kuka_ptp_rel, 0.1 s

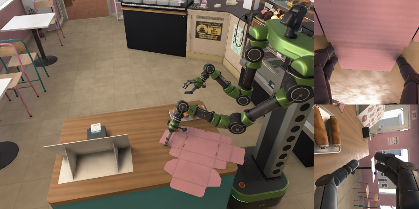R joints 30 -5 137 32 -103 -32, 522 -284 149, 93 34 -16, 17 -1 98, 32, tips 0 -25 145, 12 24 146, -12 24 146. L joints -22 35 76 -35 -88 -102, 705 28 16, 20 -16 -97, 55 83 -2, 121, tips 0 70 146, 12 -70 146, -12 -66 149. Torso joints 489. Base. Camera 909 1078 1123, -10 -78 -62, -99 16 -4

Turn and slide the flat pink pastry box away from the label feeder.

L: PTP_REL {A1 -0.44, A2 -2.23, A3 3.74, A4 1.68, A5 0.26, A6 -3.17}
L: GRIP(106.2)
